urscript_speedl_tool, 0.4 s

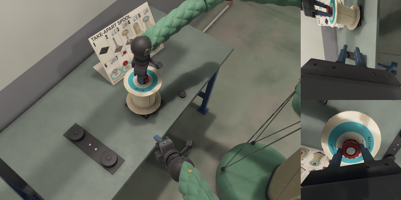R -42 1025 784, 0 100 1, -24 1 -97, 54. L 25 1008 446, -36 56 74, 25 83 -50, 24. Camera 1258, 0 84 54, 100 1 0

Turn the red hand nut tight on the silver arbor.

speedl(in_tool([-0.001, 0.001, 0.001, 0.00, 0.00, 2.02]), a=5) # right
rq_move(147) # right
speedl(in_tool([0.000, 0.000, 0.000, 0.00, 0.00, 0.00]), a=5) # left
rq_move(200) # left
